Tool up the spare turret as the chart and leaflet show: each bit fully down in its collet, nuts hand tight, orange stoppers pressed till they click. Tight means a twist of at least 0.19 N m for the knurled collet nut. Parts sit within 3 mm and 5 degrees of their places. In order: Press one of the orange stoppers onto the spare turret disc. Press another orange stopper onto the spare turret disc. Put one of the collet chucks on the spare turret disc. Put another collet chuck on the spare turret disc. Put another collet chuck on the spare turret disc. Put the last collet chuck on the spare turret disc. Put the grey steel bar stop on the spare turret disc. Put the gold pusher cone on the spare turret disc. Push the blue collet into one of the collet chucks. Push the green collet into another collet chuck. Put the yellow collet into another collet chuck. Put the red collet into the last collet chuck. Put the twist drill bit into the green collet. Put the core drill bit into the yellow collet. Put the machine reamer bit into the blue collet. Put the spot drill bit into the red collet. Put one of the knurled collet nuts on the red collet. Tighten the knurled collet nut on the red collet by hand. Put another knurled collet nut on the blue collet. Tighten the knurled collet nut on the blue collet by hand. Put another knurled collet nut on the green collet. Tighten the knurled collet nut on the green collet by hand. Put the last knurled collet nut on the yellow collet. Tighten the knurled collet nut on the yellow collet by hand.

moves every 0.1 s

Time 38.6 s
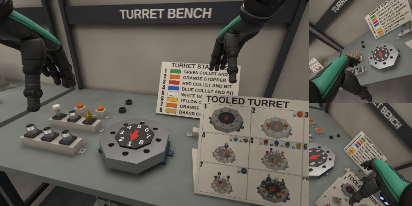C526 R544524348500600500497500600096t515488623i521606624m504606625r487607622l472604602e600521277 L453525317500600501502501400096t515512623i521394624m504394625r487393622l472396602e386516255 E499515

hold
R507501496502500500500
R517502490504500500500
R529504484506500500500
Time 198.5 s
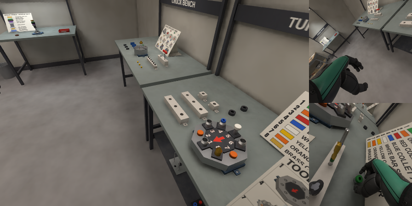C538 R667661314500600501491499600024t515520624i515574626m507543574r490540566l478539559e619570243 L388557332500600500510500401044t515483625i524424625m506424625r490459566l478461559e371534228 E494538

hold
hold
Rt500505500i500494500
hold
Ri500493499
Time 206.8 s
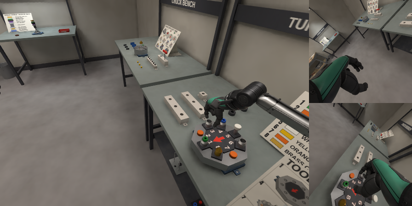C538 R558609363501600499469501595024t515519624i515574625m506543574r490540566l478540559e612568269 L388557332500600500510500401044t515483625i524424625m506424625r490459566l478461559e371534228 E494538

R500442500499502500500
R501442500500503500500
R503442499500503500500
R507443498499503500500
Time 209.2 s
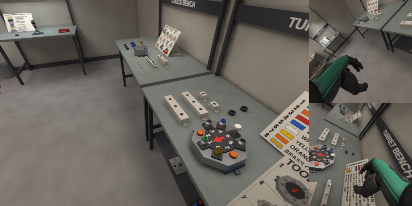C538 R648553322500600500507500600024t515519624i515574625m506543574r490540566l479539560e622512217 L388557332500600500510500401044t515483625i524424625m506424625r490459566l478461559e371534228 E494538

R538500457500505500500
R537500456500505500500
R535500455500505500500
R535500454499505499500
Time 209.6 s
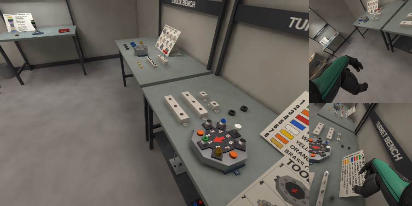C538 R664553304500600500514500599024t515519624i515574625m506543574r490540566l479539560e619514208 L388557332500600500510500401044t515483625i524424625m506424625r490459566l478461559e371534228 E494538

R534502454499506500500
R534507455499506500500e494503487
R533513457500506500500e496505489
R531522460500506500500
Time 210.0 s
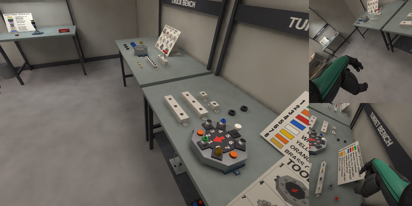C538 R680556283500600500524500597024t515519624i515574625m506543574r490540566l479539560e616516202 L388557332500600500510500401044t515483625i524424625m506424625r490459566l478461559e371534228 E494538

R528531464500506500500
R523542470499505499500
R517548478499504499500
R511553486500503500500
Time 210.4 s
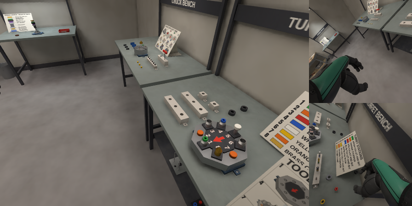C538 R689570271500600500530500595024t515519624i515574625m506543574r490540566l479539560e616523199 L388557332500600500510500401044t515483625i524424625m506424625r490459566l478461559e371534228 E494538

R506555492500503500500
R503556496e502515501
R501557499500502499500e503515503
R500557500500503499500e504520504
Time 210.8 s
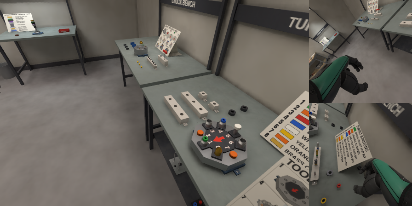C538 R692593268500600500533500594024t515519624i515574625m506543574r490540566l479539560e618531199 L388557332500600500510500401044t515483625i524424625m506424625r490459566l478461559e371534228 E494538

R499556500500503499500
R499557500500502500500
R500557500500502500500
R500557500500503499500
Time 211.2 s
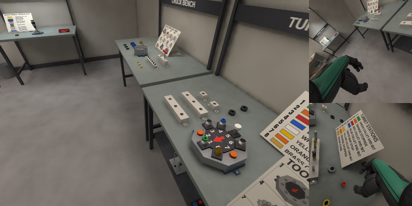C538 R692620268499600500537500593024t515519624i515574625m506543574r490540566l479539560e619542203 L388556332500600500510500401044t515483625i524424625m506424625r490459566l478461559e371534228 E494538

R500556500500503499500
R500554500
R500549501500502500500
R499537500
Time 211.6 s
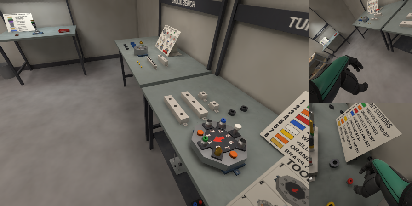C538 R692643268499600501541500591024t515519624i515574625m506543574r490540566l479539560e620555209 L388556332500600500510500401044t515483625i524424625m506424625r490459566l478461559e371534228 E494538

R499524500
R500512499499501499500
hold
hold
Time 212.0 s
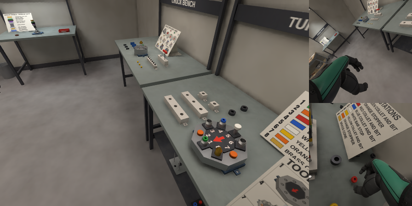C538 R692649268500600500542500591024t515519624i515574625m506543574r490540566l479539560e619560212 L388556332500600500510500401044t515483625i524424625m506424625r490459566l478461559e371534228 E494538

hold
hold
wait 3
B497499500
B487496499
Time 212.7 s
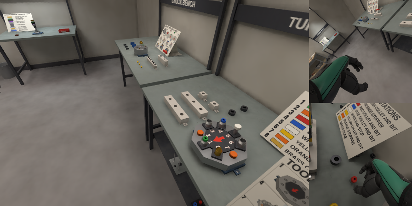C538 R692649268500600500542500591024t515519624i515574625m506543574r490540566l479539560e619560211 L388557332500600500510500401044t515483625i524424625m506424625r490459566l478461559e372534228 E494538

B474492499
B463489498
R502501494 B456486498
B453485498
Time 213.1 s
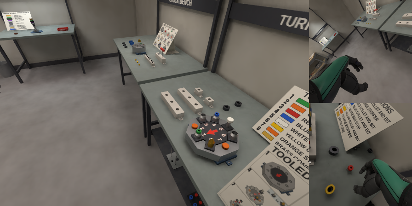C538 R692649268500600499542500591024t515519624i515574625m506543574r490540566l479539560e620560211 L388557332500600500510500401044t515483625i524424625m506424625r490459566l478461559e372534228 E494538

B456486498
B465490498
B477493499
hold
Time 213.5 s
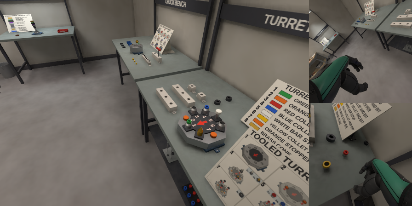C538 R691650269500600500542500591024t515519624i515574625m506543574r490540566l479539560e618560213 L388556332500600501510501401044t515483625i524424625m506424625r490459566l478461559e371534229 E494538

hold
hold
hold
hold
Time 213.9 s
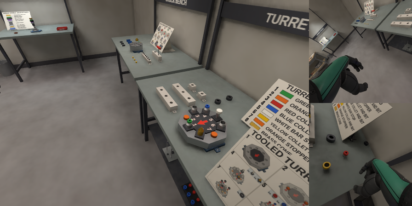C538 R692649267500600500542500591024t515519624i515574625m506543574r490540566l479539560e620560210 L388557332500600500510500401044t515483625i524424625m506424625r490459566l478461559e372534227 E494538

hold
E490500
E466500
E432500
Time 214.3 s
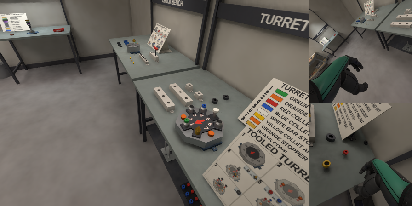C538 R690649275500600500538500592024t515519624i515574625m506543574r490540566l479539560e620560216 L384556327500600500514500401044t515483625i524424625m506424625r490459566l478461559e371534224 E492538

E400500
E378500
E373500
E386500
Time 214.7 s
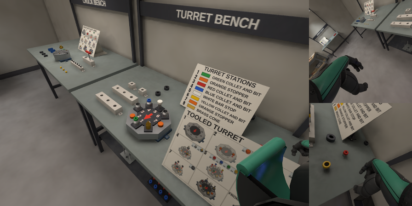C538 R650649353500600500494500600024t515519624i515574625m506543574r490540566l479539560e613560270 L353557267500600500556500417044t515483625i524424625m506424625r490459566l478461559e387534167 E466538

E414500
hold
hold
hold
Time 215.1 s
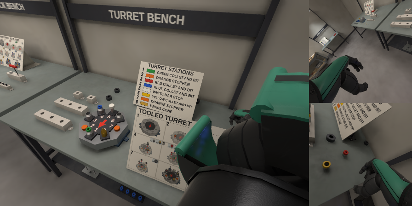C538 R608649391500600500466500594024t515519624i515574625m506543574r490540566l479539560e597560301 L348557223500600500578500437044t515483625i524424625m506424625r490459566l478461559e409534137 E449538

hold
hold
hold
hold
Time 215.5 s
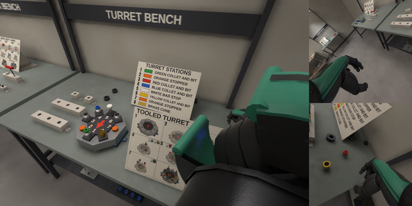C538 R607649392500600500465500594024t515519624i515574625m506543574r490540566l479539560e596560301 L348556222500600500578500438044t515483625i524424625m506424625r490459566l478461559e410534137 E449538

R492498497500494500500
R484497493500487500500
R480496491500483500500
R480496490500482500500
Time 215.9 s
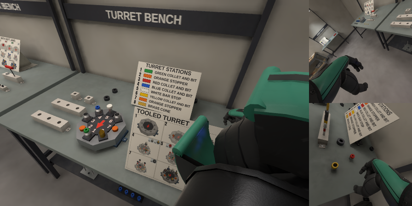C538 R600648390501600500448500586024t515519624i515574625m506543574r490540566l479539560e597560300 L348557222500600500578500438044t515483625i524424625m506424625r490459566l478461559e410534137 E449538

R480497491500482501500
R481497491500482501500
R481498492499482500500
R483498492499481500500
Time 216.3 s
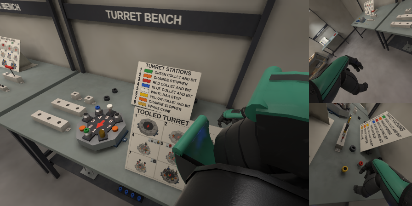C538 R593647386501600500430500572024t515519624i515574625m506543574r490540566l479539560e597560299 L348557222500600500578500438044t515483625i524424625m506424625r490459566l478461559e410534137 E449538

R484498493499481501500
R485499493500482501500
R482500493500484500500
R479501491500486500500
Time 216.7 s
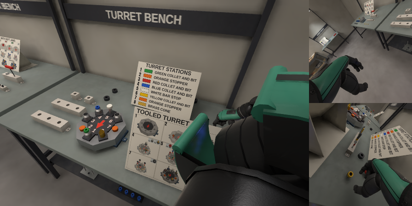C538 R585647383500600501413500549024t515519624i515574625m506543574r490540566l479539560e596561300 L348556222500600500578500438044t515483625i524424625m506424625r490459566l478461559e410534137 E449538

R480504491499489500500
R483508492499492500500
R489506496
hold
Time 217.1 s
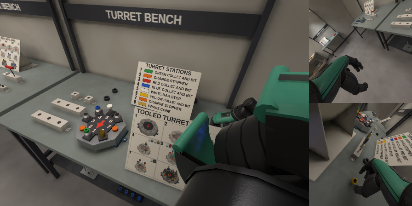C538 R579649380501600500409500540024t515519624i515574625m506543574r490540566l479539560e595562301 L348557222500600500578500438044t515483625i524424625m506424625r490459566l478461559e410534137 E449538

R500500500500500501500
hold
hold
hold
hold
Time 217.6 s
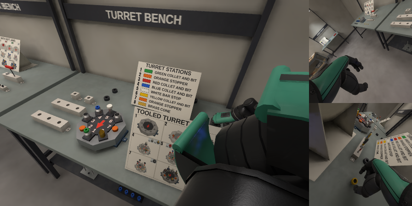C538 R579649380500600500408500540024t515519624i515574625m506543574r490540566l479539560e595562301 L348557222500600500578500438044t515483625i524424625m506424625r490459566l478461559e410534137 E449538

Re498509495
Re496516492
R500500499
Re498506497
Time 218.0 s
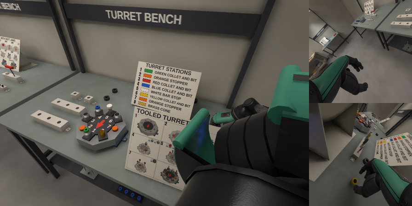C538 R579649380499600500409499540024t515519624i515574625m506543574r490540566l479539560e594566299 L348556222500600500578500438044t515483625i524424625m506424625r490459566l478461559e410534137 E449538

hold
hold
hold
hold
R499508502
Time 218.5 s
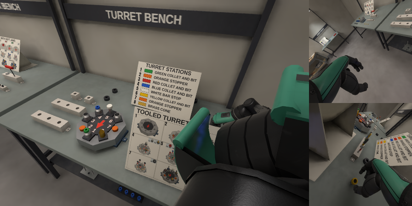C538 R579649380500600500409500540024t515519624i515574625m506543574r490540566l479539560e594567298 L348557222500600500578500438044t515483625i524424625m506424625r490459566l478461559e410534137 E449538

R499517504
R499519504
R500517503
R501515501e489513504
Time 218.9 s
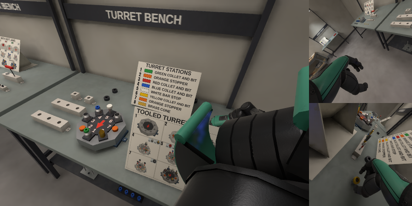C538 R579655381500600500409500540024t515519624i515574625m506543574r490540566l479539560e590571302 L348557222500600500578500438044t515483625i524424625m506424625r490459566l478461559e410534137 E449538

R500513500e490514502
R499508500
R500503500
hold
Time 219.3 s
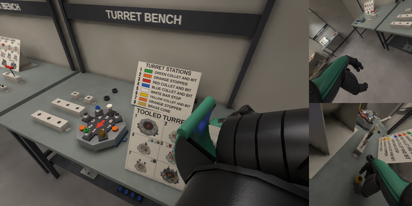C538 R579660382500600500409500540024t515519624i515574625m506543574r490540566l479539560e587575303 L348556222500600500578500438044t515483625i524424625m506424625r490459566l478461559e410534137 E449538

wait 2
Rt500505500i500495500
hold
Rt500505500i500495500
Rt500505500i500495500
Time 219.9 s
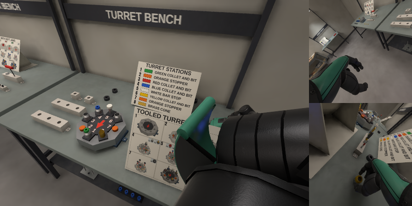C538 R579660382500600500409500540018t515524624i515569625m506543574r490540566l479539560e587575303 L348556222500600500578500438044t515483625i524424625m506424625r490459566l478461559e410534137 E449538

Rt500504500i500495500
Rt500504500i500495500
Rt500505500i500495500
Rt500505500i500499500
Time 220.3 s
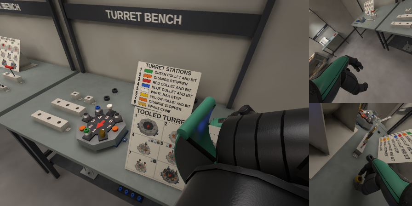C538 R579660382500600500409500540012t515528625i515565626m506543574r490540566l479539560e587575303 L348556222500600500578500438044t515483625i524424625m506424625r490459566l478461559e410534137 E449538

Rt500504499i500495499l500500499
Rt501508497i501490497m500500497r500500497l500500498
Rt501512496i502486495l501500497
Ri502487496m500500497r500500497
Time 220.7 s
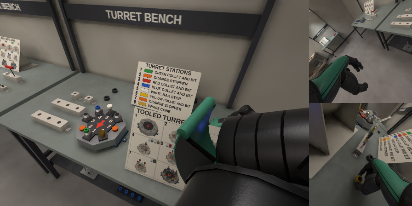C538 R579660382500600500409500540010t515529624i515564626m506543573r490540565l479539559e587575303 L348556222500600500578500438044t515483625i524424625m506424625r490459566l478461559e410534137 E449538

R500492500t501514496i502487496m500500497r500500497l501501497
R500477500m500500497r500500497
R500461500m500500497r500500497l500500498
R500449500m500500497r500500497l500500498
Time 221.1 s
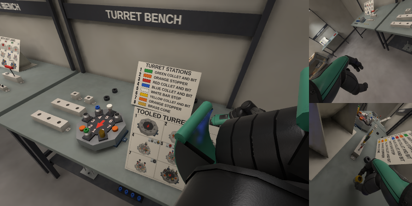C538 R579651382500600500409500540009t515529624i515563625m506543569r490540561l479540555e591571299 L348556222500600500578500438044t515483625i524424625m506424625r490459566l478461559e410534137 E449538

R498444500
R493442501m500500497r500501497l500501498
R486444503
R478447505t501513497m500500497l500501498
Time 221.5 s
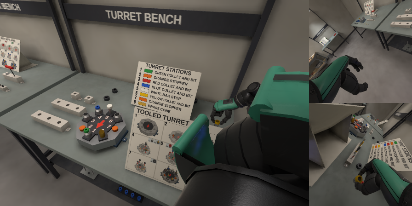C538 R577630382500600501408500540009t515529624i515563625m506544566r490540558l479540553e598561295 L348556222500600500578500438044t515483625i524424625m506424625r490459566l478461559e410534137 E449538

R468454507
R458462509m500501498r499501499l500501499
R452472510
R447481510
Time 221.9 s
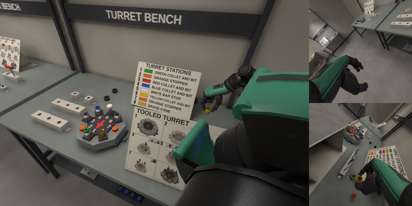C538 R560611385500600500408500540010t515529624i515563625m506544563r490541557l478541551e599555297 L348556222500600500578500438044t515483625i524424625m506424625r490459566l478461559e410534137 E449538

R444489511m500501500r500502499
R443495511
R443498511501500500500e488493527
R443499511e485493529
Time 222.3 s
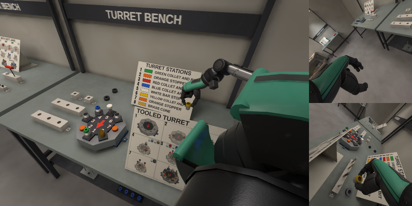C538 R537609390500600499408500540010t515529624i515563625m506545563r490543556l478541551e595551308 L348556222500600500578500438044t515483625i524424625m506424625r490459566l478461559e410534137 E449538

R443499511e482491531
R443499511
R443499511
R443499511
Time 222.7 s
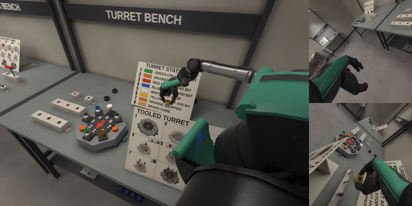C538 R516609393500600500408500540010t515529624i515563625m506545563r490543556l478541551e586545322 L348557222500600500578500438044t515483625i524424625m506424625r490459566l478461559e410534137 E449538

R443499511
R443500511
R442500512
R443500511e454486527 Le500500499
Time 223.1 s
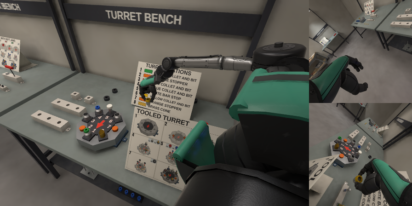C538 R489609398500600499408501540010t515529624i515563625m506545563r490543556l478541551e570536336 L348557222500600500578500438044t515483625i524424625m506424625r490459566l478461559e410534137 E449538

R443501511
R443504511
R444507512
R446514512
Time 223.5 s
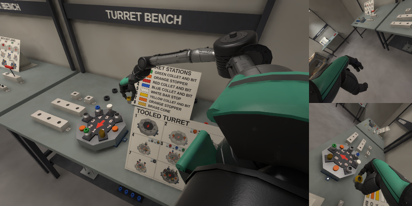C538 R465611402500600499408501540010t515529624i515563625m506545563r490543556l478541551e548534345 L348556222500600500578500438044t515483625i524424625m506424625r490459566l478461559e410534137 E449538

R452524511
R461534509
R475537506e461523498
R488531504e475520497
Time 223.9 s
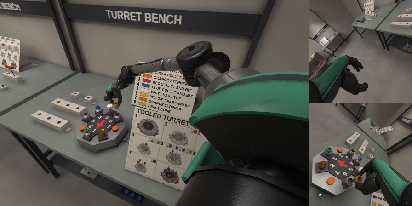C538 R448623405500600499408501540010t515529624i515563625m506545563r490543556l478541551e528542346 L348557222500600500578500438044t515483625i524424625m506424625r490459566l478461559e410534137 E449538

R498520503e488513498
R501509501
hold
R501499501
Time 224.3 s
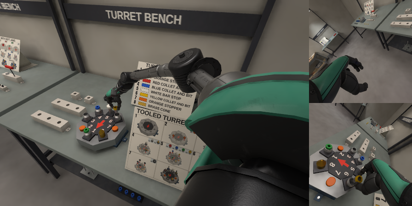C538 R447629406500600500408500540010t515529624i515563625m506545563r490543556l478541551e524546345 L348556222500600500578500438044t515483625i524424625m506424625r490459566l478461559e410534137 E449538

hold
hold
hold
hold
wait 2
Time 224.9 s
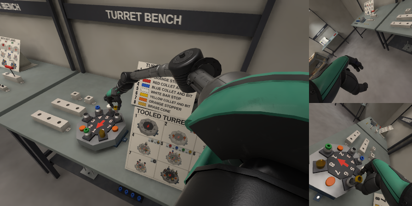C538 R447629406500600500408500540010t515529624i515563625m506545563r490543556l478541551e524546345 L348556222500600500578500438044t515483625i524424625m506424625r490459566l478461559e410534137 E449538

R500498500
hold
hold
hold
R501501500
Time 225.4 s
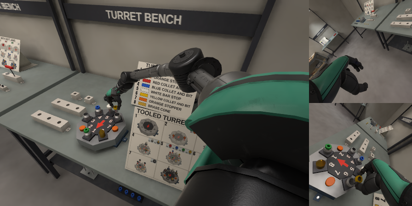C538 R447628406500600500409500540010t515529624i515563625m506545563r490543556l478541551e525545345 L348557222500600500578500438044t515483625i524424625m506424625r490459566l478461559e410534137 E449538

R500503499501500500500
R500505498
R499505498501500500500
R500505498
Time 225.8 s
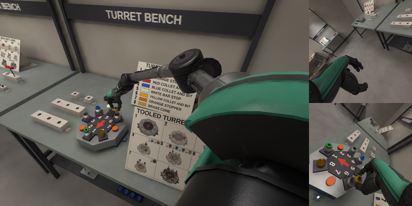C538 R447630406500600501409500540010t515529624i515563625m506545563r490543556l478541551e525546345 L348557222500600500578500438044t515483625i524424625m506424625r490459566l478461559e410534137 E449538

R500505499
R500506499
R500506500
R500505500
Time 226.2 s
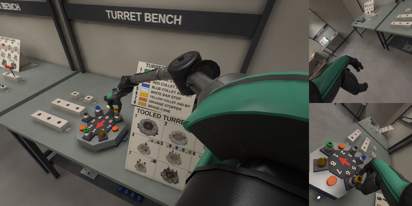C538 R447632405500600501409500540010t515529624i515563625m506545563r490543556l478541551e524548345 L348556222500600500578500438044t515483625i524424625m506424625r490459566l478461559e410534137 E449538

R500505500501500500500
R500506499
R500506499
R500505500
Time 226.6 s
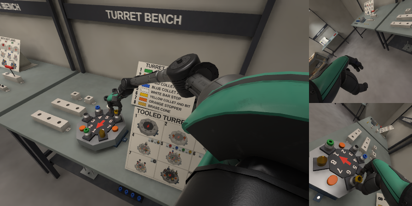C538 R447635405500600502409499540010t515529624i515563625m506545563r490543556l478541551e523549344 L348557222500600500578500438044t515483625i524424625m506424625r490459566l478461559e410534137 E449538

R500505501
R500505500
R500505499t500513496
R500503500
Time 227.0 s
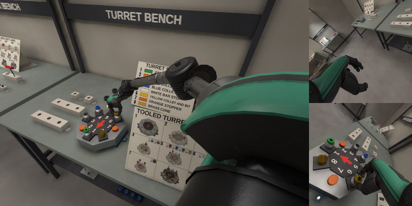C538 R447638405500600502409499540010t515529624i515563625m506545563r490543556l478541551e522551344 L348557222500600500578500438044t515483625i524424625m506424625r490459566l478461559e410534137 E449538

hold
R500500500
hold
hold
